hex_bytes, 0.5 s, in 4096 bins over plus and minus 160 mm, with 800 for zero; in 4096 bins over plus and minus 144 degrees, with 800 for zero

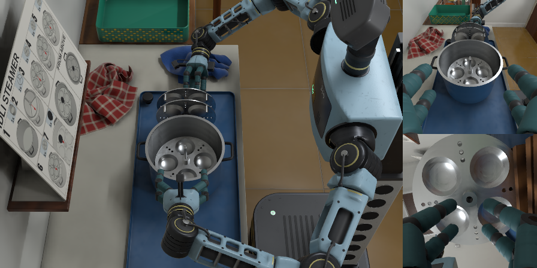R -23 1395 1136, -16 7 -98, 17 98 4, 30, tips 18 -23 131, 19 23 130, -19 23 131, -19 -23 131. L -43 1213 712, 0 44 90, 100 0 0, 90, tips 19 53 131, 19 -53 131, -19 -53 131, -19 53 131. Base. Camera 1503, 0 82 57, 100 0 0

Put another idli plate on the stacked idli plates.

7DC8038F47FF7FF7FEB948008007FA8007FA8088007FA80880080580880080080080080080032A800800800800800800800800800800800800800800800
